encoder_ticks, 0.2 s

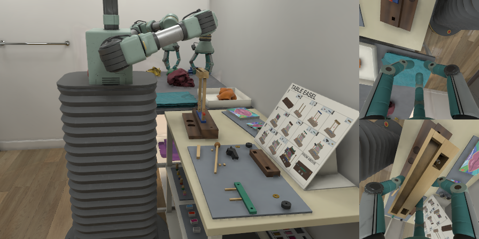R joints 109 -8 -96 73 148 -112 120, 455 121 292, -3 -7 -100, 100 -8 -3, 54, tips 0 -41 147, 28 16 145, -27 17 145. L joints 113 76 -92 133 -117 126 -120, 319 351 280, -1 0 -100, -70 -71 0, 24, tips 0 20 147, 18 -10 147, -18 -10 146. Torso joints 392. Base. Camera 98 -1361 571, 15 93 -33, 99 -16 2
3292,1955,956,2874,3735,777,3414,54,0,-41,147,28,16,145,-27,17,145,3331,2913,996,3563,720,3476,680,24,0,20,147,18,-10,147,-18,-10,146,392,0,0,2048

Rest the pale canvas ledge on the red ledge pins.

3282,1960,962,2883,3717,793,3411,39,0,-25,143,26,6,143,-26,6,143,3331,2914,996,3563,721,3476,680,24,0,20,147,18,-9,147,-18,-10,146,392,0,0,2048
